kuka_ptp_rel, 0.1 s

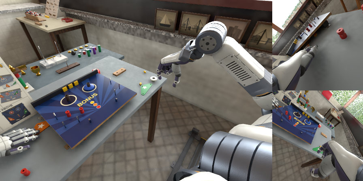R joints 146 109 -116 127 83 -87 15, 381 -440 1007, 0 0 -100, 100 10 0, 38, tips 15 11 125, 15 83 126, 6 43 74, -10 40 66, -22 39 60. L joints 49 36 -48 72 94 -64 -67, 624 168 771, 14 -16 -98, -16 97 -18, 29, tips 55 -104 74, 26 -142 98, 2 -153 102, -17 -145 97, -40 -123 85. Torso joints 613. Base. Head -39 40. Camera 114 -54 1334, 59 -49 -65, -64 -77 0

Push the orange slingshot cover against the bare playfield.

R: GRIP(37.6)
L: PTP_REL {A1 -0.11, A2 -1.67, A3 0.21, A4 -1.36, A5 0.27, A6 0.58, A7 -0.22}
L: GRIP(14.8)
